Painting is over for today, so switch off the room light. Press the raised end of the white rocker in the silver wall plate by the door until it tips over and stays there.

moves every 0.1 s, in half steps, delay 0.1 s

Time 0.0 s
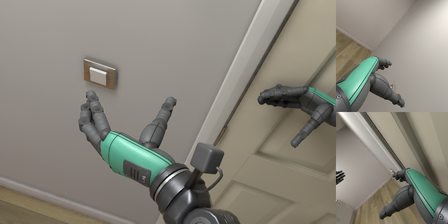C555 R583650352413527458456497590096t515488623i521606624m504606625r487607622l472604602e691699323 L505616328501521598600490501096t515512623i521394624m504394625r487393622l472396602e490664237

hold
Lt507496501i500497499m500499500
Lt537474501i501491496m500491499r500496499
Lt558443487i503475486m500478495r499487495l497496497
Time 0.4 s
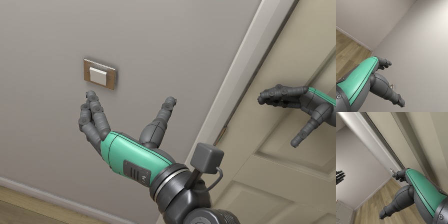C555 R583650352413527458456497590096t515488623i521606624m504606625r487607622l472604602e691699323 L505616328501521598600490501096t516511623i521394624m504394625r487393622l472396602e490664237

Lt550418467i505470479m500461483r497472485l494491493
Lt511412453i505470475m500464479r496469480l490484486
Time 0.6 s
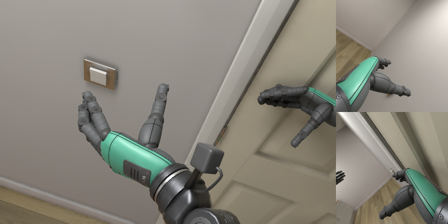C555 R583650352413527458456497590096t515488623i521606624m504606625r487607622l472604602e691699323 L505616328501521598600490501089t552489624i522385620m504384624r487388620l471395602e490664237

Lt486438463i503484485r496479484l491484485
Lt480468480i501495495m501491491l494492492
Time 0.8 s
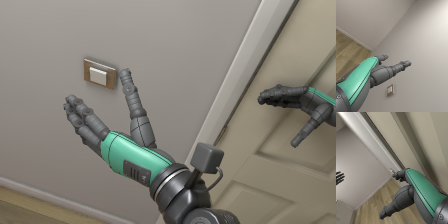C555 R583650352413527458456497590096t515488623i521606624m504606625r487607622l472604602e691699323 L505616328501521598600490501055t579431595i525365606m504356611r485366608l467389598e490664237

Lt488489495i501498498m501500499r499498498
Lt494502505i501508508m500530520r500511509l499501500
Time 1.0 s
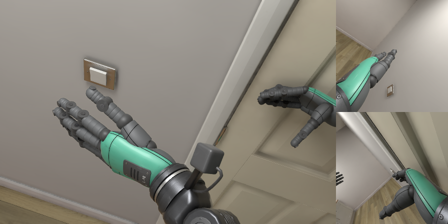C555 R583650352413527458456497590096t515488623i521606624m504606625r487607622l472604602e691699323 L505616328501521598600490501032t561400576i526360601m504348603r483358601l462382591e490664237

Lt491511513i502519515m500585516r503558521l502525513
Lt484518516i502528519m501606475r507598494l511566504
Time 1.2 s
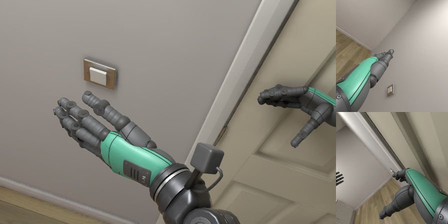C555 R583650352413527458456497590096t515488623i521606624m504606625r487607622l472604602e691699323 L505616328501521598600490501027t558399578i527360602m505355609r483360603l461383592e490664237

Lt476518512i501522513m501577444r507588452l517577471
Lt482511507i500512506r505546439l512551450
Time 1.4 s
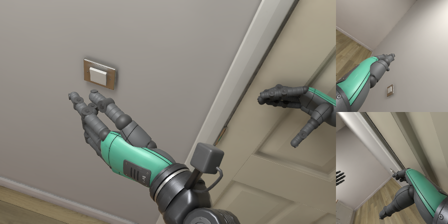C555 R583650352413527458456497590096t515488623i521606624m504606625r487607622l472604602e691699323 L505616328501521598600490501000t551409589i528377615m504431619r485417620l466412606e490664237

Lt491506502i500505502l507515460
Lm500500493r500499488l502499484
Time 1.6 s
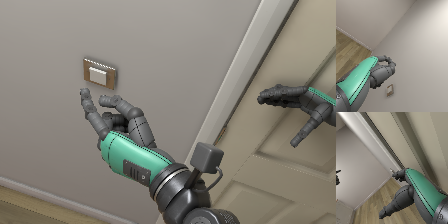C555 R583650352413527458456497590096t515488623i521606624m504606625r487607622l472604602e691699323 L505616328501521598600490501000t535419594i529388621m505460573r490464572l476464572e490663237

Lt500502500m500499495r500499497l501499495
L497504505499502502500t500502500
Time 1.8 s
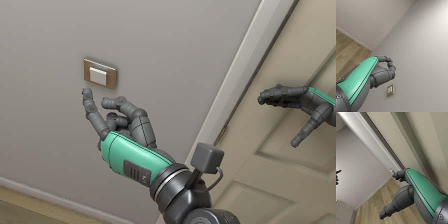C555 R583650352413527458456497590096t515488623i521606624m504606625r487607622l472604602e691699323 L505616328501521598600490501000t533420595i529390621m505460568r490463560l478463557e490663237

L494512512498504508500
L487524525499508515500m500500499
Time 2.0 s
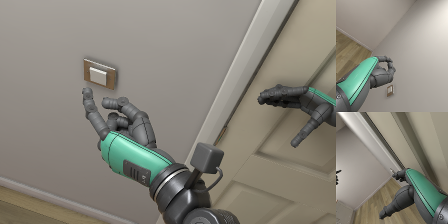C555 R583650352413527458456497590096t515488623i521606624m504606625r487607622l472604602e691699323 L505616329502521598600491500000t533422595i529390621m505459565r490462559l478463555e490666238

L482538536498512521500
L477550544495514527500
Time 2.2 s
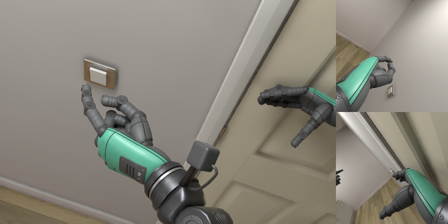C555 R583650352413527458456497590096t515488623i521606624m504606625r487607622l472604602e691699323 L504620332504522597600498496000t533422595i529390621m505459564r490462559l478463555e491673239

L475556548496516529500
L475562548495516531500
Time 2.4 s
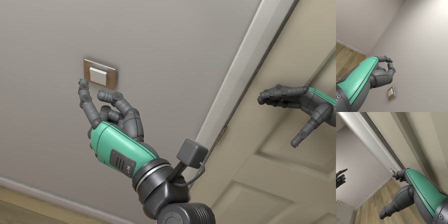C555 R583650352413527458456497590096t515488623i521606624m504606625r487607622l472604602e691699323 L502624336507524597599506492000t533422595i529390621m505460564r490462559l478463555e492677240

L473566547495516531500e528564481
L476570546495516531500e526552475
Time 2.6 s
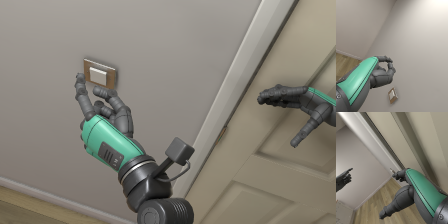C555 R583650352413527458456497590096t515488623i521606624m504606625r487607622l472604602e691699323 L499631341510527596597517485000t533422595i529390621m505460564r490462559l478463555e495686239

L477570544495516531500e523542473
L478572543495516531500e520532474
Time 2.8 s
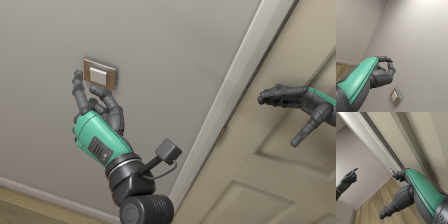C555 R583650352413527458456497590096t515488623i521606624m504606625r487607622l472604602e691699322 L497638346513530595594528478000t533422595i529390621m505460564r490462559l478463555e497691237

L479572541497518532500e516520474
L482574540498518530500e508508475
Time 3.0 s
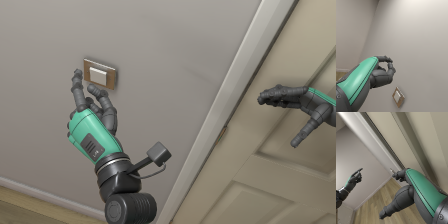C555 R583650352413527458456497590096t515488623i521606624m504606625r487607622l472604602e691699323 L494646351515534593588538472000t533422595i529390621m505460564r490462559l478463555e500695234

L483572538496516529500
L483570536495516531500
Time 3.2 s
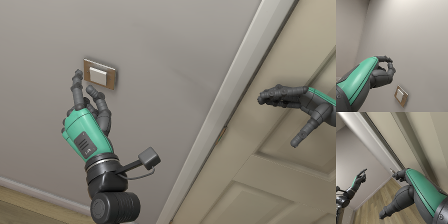C555 R583650352413527458456497590096t515488623i521606624m504606625r487607622l472604602e691699323 L492655355518537591581548465000t533422595i529390621m505460564r490462559l478463555e501696231

L486572536495518531500
L486572536495518531500
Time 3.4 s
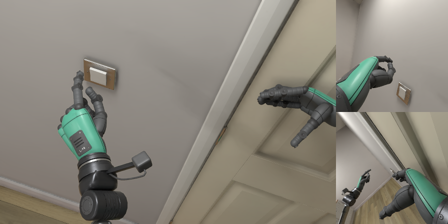C555 R583650352413527458456497590096t515488623i521606624m504606625r487607622l472604602e691699323 L490665360519542589570558458000t533422595i529390621m505460564r490462559l478463555e499693229

L486568536495516531500
L487568534495516531500
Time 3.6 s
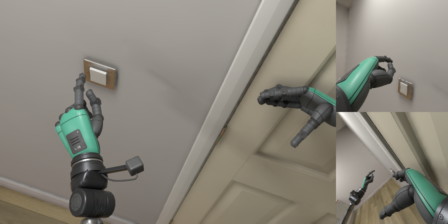C555 R583650352413527458456497590096t515488623i521606624m504606625r487607622l472604602e691699323 L489671363520545587562563454000t533422595i529390621m505460564r490462559l478463555e498691229

L488568532495518531500
L486568531495518531500
